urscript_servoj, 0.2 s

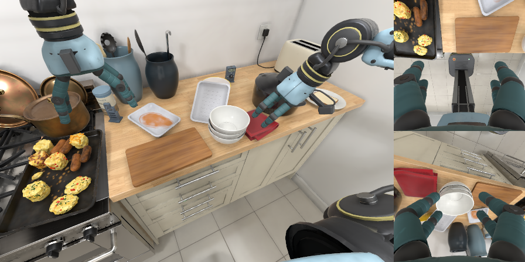R joints 36 124 -26 125 -54 65 87, 379 -371 219, 32 18 -93, -31 95 8, 63, tips 19 -39 131, 19 39 131, -19 39 131, -19 -39 131. L joints 131 14 -108 72 -50 96 -35, 475 41 307, 0 0 -100, 0 -100 0, 112, tips 19 66 131, 19 -66 131, -19 -66 131, -19 66 131. Torso joints 749. Camera 127 -34 517, 64 -28 -71, -40 -91 0
servoj([0.6244, 2.1607, -0.4562, 2.1816, -0.9472, 1.1355, 1.5271]) # right
rq_move(112) # right
set_thumb([0.019, -0.039, 0.131]) # right
set_index([0.019, 0.039, 0.131]) # right
set_middle([-0.019, 0.039, 0.131]) # right
set_ring([-0.019, -0.039, 0.131]) # right
servoj([2.2874, 0.2376, -1.8787, 1.2620, -0.8802, 1.6842, -0.6154]) # left
rq_move(0) # left
set_thumb([0.019, 0.066, 0.131]) # left
set_index([0.019, -0.066, 0.131]) # left
set_middle([-0.019, -0.066, 0.131]) # left
set_ring([-0.019, 0.066, 0.131]) # left
set_torso([0.749])

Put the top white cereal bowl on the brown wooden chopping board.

servoj([0.8034, 2.1427, -0.6720, 2.2192, -0.9150, 1.0329, 1.2835]) # right
rq_move(134) # right
set_thumb([0.019, -0.034, 0.131]) # right
set_index([0.019, 0.033, 0.131]) # right
set_middle([-0.019, 0.033, 0.131]) # right
set_ring([-0.019, -0.033, 0.131]) # right
servoj([2.2986, 0.3279, -1.8878, 1.3292, -0.8986, 1.6938, -0.6398]) # left
